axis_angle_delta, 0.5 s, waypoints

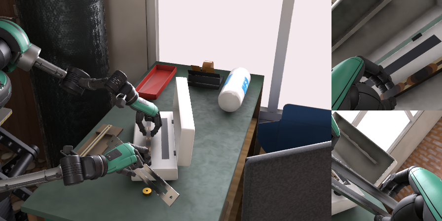R 645 -205 131, 44 42 -79, 57 54 61, 34, tips 15 21 124, 24 70 126, 6 70 126, -10 43 56, -22 42 51. L 624 62 71, -1 0 -100, -98 -20 1, 11, tips 15 -35 124, 24 -60 125, 6 -60 125, -10 -40 61, -21 -40 55. Base. Camera 854 -1092 847, -12 85 -50, 99 14 -1

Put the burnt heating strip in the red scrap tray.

right position: 0.0 0.0 0.1; gripper: 1.9; thumb: 0.4 3.6 -1.3; index: -0.2 -1.7 -0.5; middle: -0.1 -1.6 -0.6; ring: 0.0 0.0 0.0; little: 0.0 0.0 0.0
left position: 0.0 0.0 1.6; rotation: -0.70 -0.69 0.18 0.1; gripper: 0.0; thumb: 0.3 -2.0 -0.7; index: -0.2 1.0 -0.4; middle: -0.1 1.1 -0.4; ring: 0.0 -0.1 -0.3; little: 0.0 -0.1 -0.3
base: 0.0 0.0 0.0
